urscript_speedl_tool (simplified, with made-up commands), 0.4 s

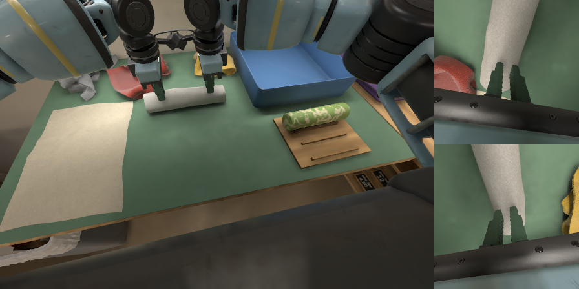R -23 324 413, -2 99 10, -19 -10 98, 12. L -165 325 381, -2 100 10, 20 10 -97, 13. Base. Head -12 58. Camera 388, 0 85 53, 100 0 0

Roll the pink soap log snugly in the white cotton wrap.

right: speedl(in_tool([0.001, 0.046, 0.003, 0.00, 0.00, 0.00]), a=5)
right: rq_move(226)
left: speedl(in_tool([-0.001, -0.046, 0.002, 0.00, 0.00, 0.00]), a=5)
left: rq_move(226)
set_base([0.000, 0.000, 0.000])
set_head([0.00, 0.00])
